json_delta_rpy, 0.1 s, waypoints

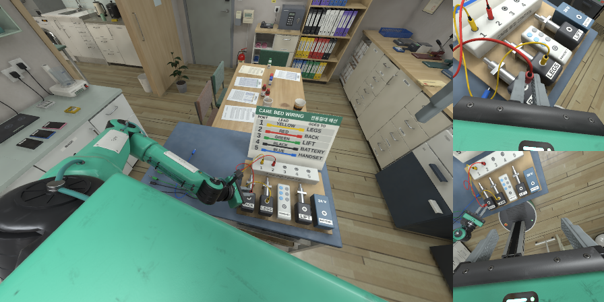R 437 -246 588, 0 0 -100, 0 -100 0, 110. L 394 47 130, 51 -57 -65, -75 -66 0, 13. Base. Head 24 52. Camera 123 30 745, 56 25 -79, 41 -91 0

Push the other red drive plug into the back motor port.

{"right": {"position": {"x": 0.2, "y": -0.1, "z": 0.2}}, "left": {"position": {"x": 0.9, "y": 2.6, "z": -22.0}, "rotation": {"roll": -0.3, "pitch": -0.6, "yaw": 0.0}, "grip": 0.00}, "base": {"forward": 0.3, "left": -0.3, "turn_left": 0.0}, "head": {"pan": -0.1, "tilt": 0.0}}
